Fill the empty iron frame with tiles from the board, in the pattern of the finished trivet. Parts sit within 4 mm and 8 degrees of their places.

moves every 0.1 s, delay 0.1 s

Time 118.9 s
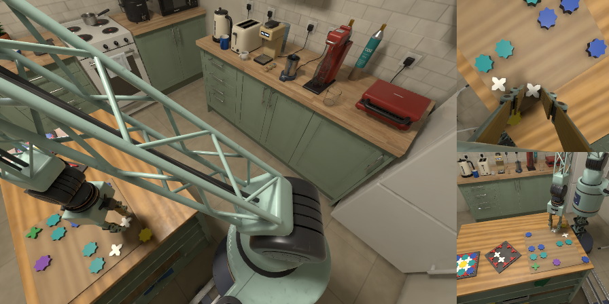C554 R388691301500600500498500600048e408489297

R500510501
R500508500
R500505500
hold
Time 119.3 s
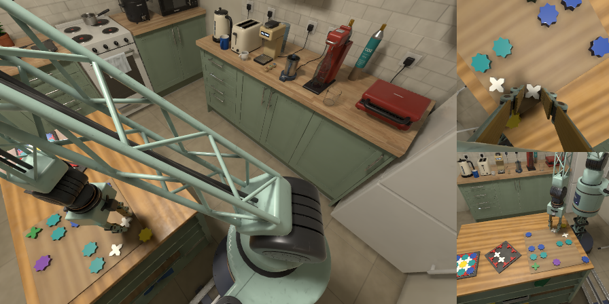C554 R388694301500600500498500600048e405492298

hold
R500500500500500500479
hold
R500500500
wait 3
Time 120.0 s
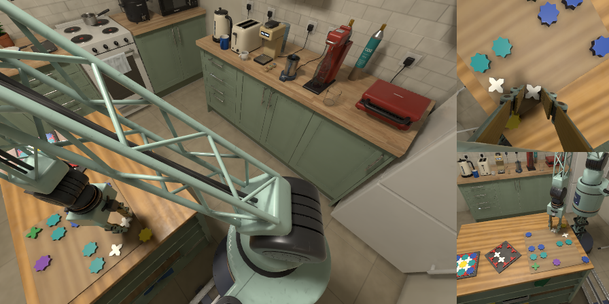C554 R388694301500600500498500600048e405493298

hold
hold
hold
hold
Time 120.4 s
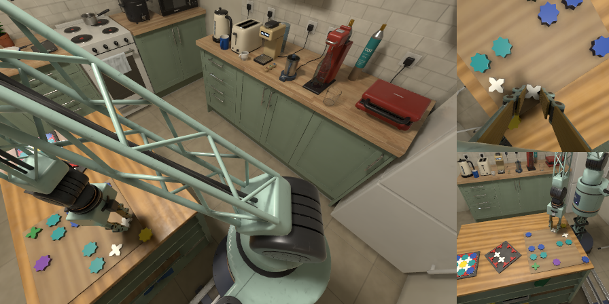C554 R388694301500600500498500600039e405493298

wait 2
R500493500
R499487501
R492484505500499500500
R483488511500497500500
R471490518500495500500
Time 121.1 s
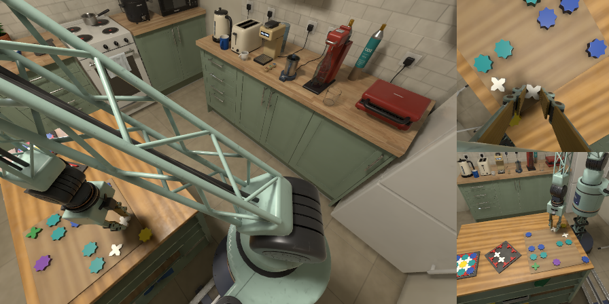C554 R387690302499600500498500600039e407489298

R463492523500493500500
R456494527500493500500
R454496528500493501500
R454497529501493502500
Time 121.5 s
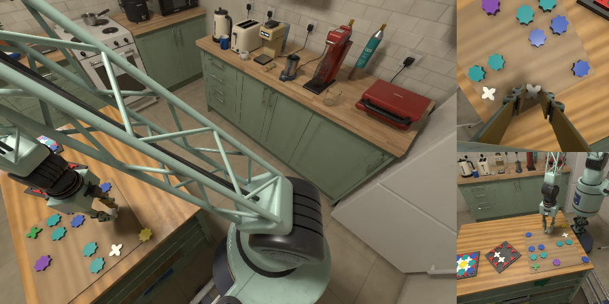C554 R373687311501600499489501599039e408490303

R454498529501493502500
R454499529501493502500
R454499529501493502500
R454499528501493502500
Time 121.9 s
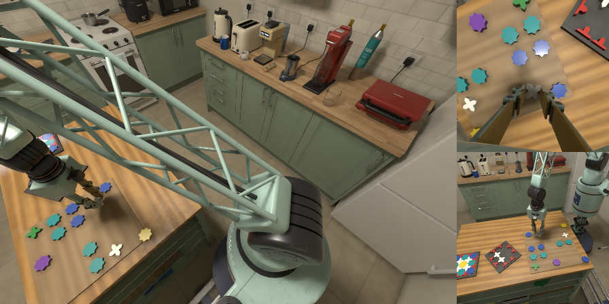C554 R351685324502600498477502597039e404498311

R454500528502493502500
R454500528502493502500
R454501528501493503500
R454501528501493503500
